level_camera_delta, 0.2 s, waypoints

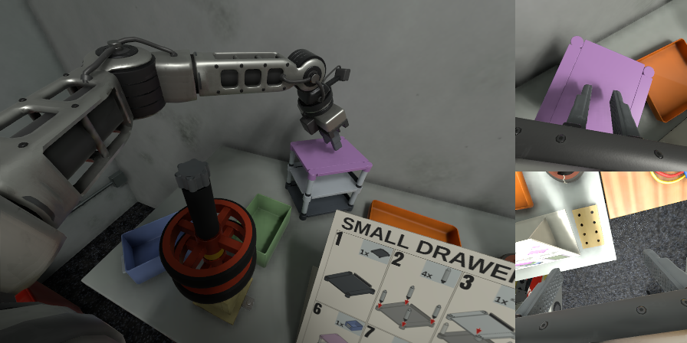R 563 168 -51, 0 100 0, 91 0 -41, 110. L 189 278 450, 50 85 19, 38 -1 -93, 26. Base. Head 24 40. Camera 487, 0 64 77, 100 0 0

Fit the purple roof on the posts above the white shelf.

R500500500 L501515501500500500500 B500500500
